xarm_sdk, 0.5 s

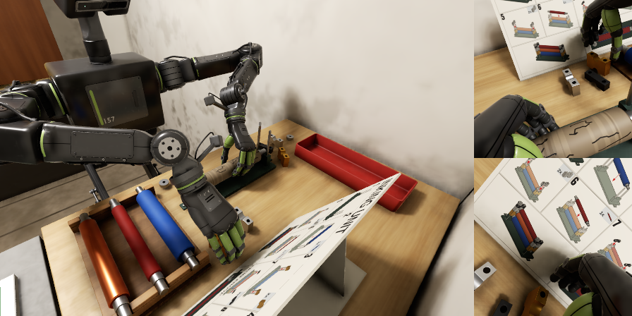R 630 -11 885, 0 0 -100, 99 16 0, 75, tips 15 2 124, 21 92 126, 4 92 125, -13 92 122, -27 92 108. L 454 166 876, -1 -42 -91, -100 0 1, 38, tips 15 -21 124, 21 -74 125, 4 -74 125, -13 -73 122, -28 -74 109. Base. Camera 867 -193 1321, -59 55 -60, 67 75 3
right.set_servo_cartesian([630.0, -11.0, 884.8, 180.0, 0.2, 99.3])
right.set_gripper_position(661)
right.move_thumb(14.8, 2.0, 124.4)
right.move_index(21.3, 91.7, 125.7)
right.move_middle(3.9, 91.6, 125.4)
right.move_ring(-13.0, 92.3, 121.6)
right.move_little(-27.1, 92.2, 108.1)
left.set_servo_cartesian([453.9, 165.9, 875.8, 179.2, -24.8, -89.8])
left.set_gripper_position(336)
left.move_thumb(15.3, -21.2, 124.1)
left.move_index(21.2, -74.1, 125.4)
left.move_middle(3.6, -74.2, 125.0)
left.move_ring(-13.0, -72.8, 121.9)
left.move_little(-27.8, -74.5, 109.2)
base.move(0.0, 0.0, 0.0)

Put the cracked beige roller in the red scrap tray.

right.set_servo_cartesian([630.1, -11.0, 884.6, 180.0, 0.2, 99.3])
right.set_gripper_position(660)
right.move_thumb(14.8, 1.9, 124.4)
right.move_index(21.3, 91.9, 125.6)
right.move_ring(-12.9, 92.5, 121.6)
right.move_little(-27.4, 93.6, 108.0)
left.set_servo_cartesian([453.9, 167.1, 914.0, 179.2, -24.8, -89.6])
left.set_gripper_position(203)
left.move_thumb(17.4, -50.1, 116.0)
left.move_index(20.2, -56.3, 121.4)
left.move_middle(3.8, -64.4, 123.1)
left.move_ring(-12.7, -68.7, 121.2)
left.move_little(-27.6, -73.1, 108.9)
